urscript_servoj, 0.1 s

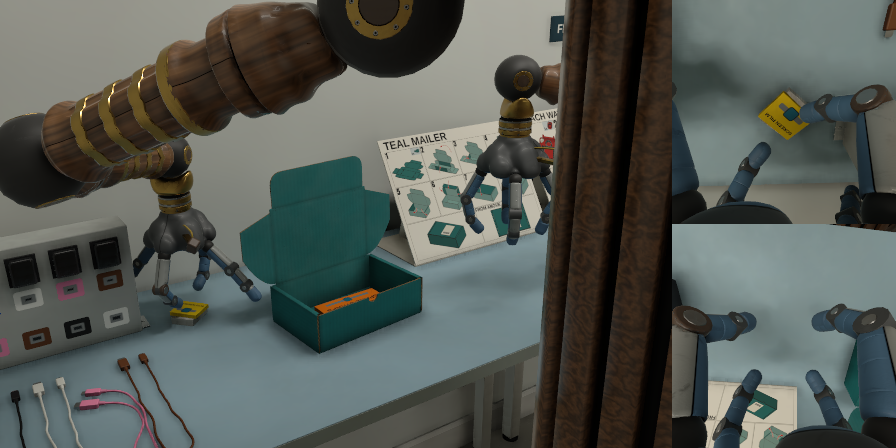R joints 77 64 -102 136 63 -101 9, 455 -289 153, 0 0 -100, 63 77 0, 95, tips 0 -57 178, 58 0 178, -1 57 178, -57 0 179. L joints 47 70 -99 84 71 -78 -7, 732 279 47, 1 -2 -100, -66 75 -2, 55, tips 0 38 168, 146 0 158, 0 -37 168, -144 0 160. Torso joints 404. Base. Camera -406 577 590, 82 -46 -34, -50 -87 -4
servoj([1.3441, 1.1214, -1.7800, 2.3746, 1.1040, -1.7544, 0.1491]) # right
rq_move(131) # right
set_thumb([0.000, -0.057, 0.178]) # right
set_index([0.058, 0.000, 0.178]) # right
set_middle([-0.001, 0.057, 0.178]) # right
set_ring([-0.057, 0.000, 0.179]) # right
servoj([0.8202, 1.2210, -1.7346, 1.4741, 1.2342, -1.3622, -0.1307]) # left
rq_move(183) # left
set_thumb([0.000, 0.038, 0.168]) # left
set_index([0.146, 0.000, 0.158]) # left
set_middle([0.000, -0.037, 0.168]) # left
set_ring([-0.144, 0.000, 0.160]) # left
set_torso([0.404])
set_base([0.000, 0.000, 0.0000])

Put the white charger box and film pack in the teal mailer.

servoj([1.3451, 1.1215, -1.7801, 2.3769, 1.1041, -1.7548, 0.1502]) # right
set_middle([-0.001, 0.058, 0.178]) # right
set_ring([-0.058, 0.000, 0.178]) # right
servoj([0.8103, 1.2274, -1.7348, 1.4687, 1.2375, -1.3794, -0.1180]) # left
set_thumb([0.000, 0.037, 0.167]) # left
set_index([0.146, 0.000, 0.157]) # left
set_middle([0.000, -0.037, 0.167]) # left
set_ring([-0.147, 0.000, 0.156]) # left
set_base([0.000, 0.000, 0.0002])
